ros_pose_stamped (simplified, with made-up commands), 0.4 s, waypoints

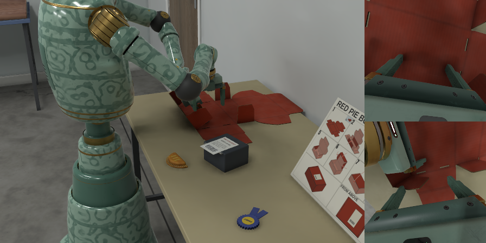R 434 -87 886, 6 0 -100, 100 -1 6, 108. L 440 20 798, 44 0 -90, 0 -100 0, 109. Base. Camera -166 -1721 1638, 26 87 -43, 95 -30 -2
right_pose: {position: {x: 0.4341, y: -0.0872, z: 0.8864}, orientation: {x: 0.710, y: 0.704, z: 0.020, w: 0.019}}
right_gripper: {position: 0.1076}
left_pose: {position: {x: 0.4401, y: 0.0200, z: 0.7977}, orientation: {x: -0.975, y: 0.002, z: -0.224, w: 0.001}}
left_gripper: {position: 0.1088}
base: {forward: 0.0000, left: 0.0000, turn_left: 0.000}

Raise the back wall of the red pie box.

right_pose: {position: {x: 0.4707, y: -0.0888, z: 0.8976}, orientation: {x: 0.711, y: 0.702, z: 0.033, w: 0.033}}
right_gripper: {position: 0.0737}
left_pose: {position: {x: 0.4398, y: 0.0199, z: 0.7835}, orientation: {x: -0.977, y: 0.005, z: -0.215, w: 0.013}}
left_gripper: {position: 0.1100}
